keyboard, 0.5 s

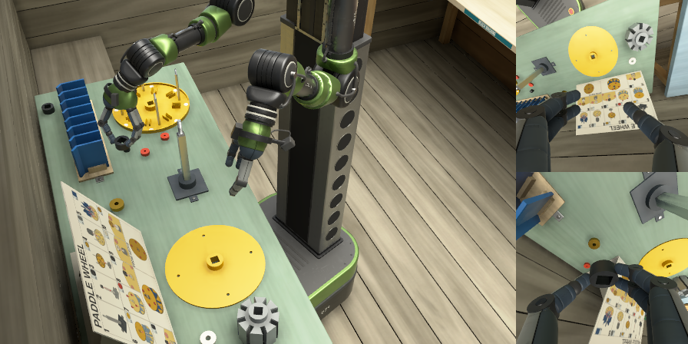R -375 1023 1133, -7 90 -42, 99 0 -16, 31, tips 0 -23 145, 12 25 146, -12 25 147. L -53 837 815, -35 94 0, 1 0 -100, 60, tips 0 39 145, 12 -38 147, -12 -38 147. Base. Camera 1230, 0 71 70, 100 1 0

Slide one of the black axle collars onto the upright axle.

R> d109 r56 w17 q32 x15
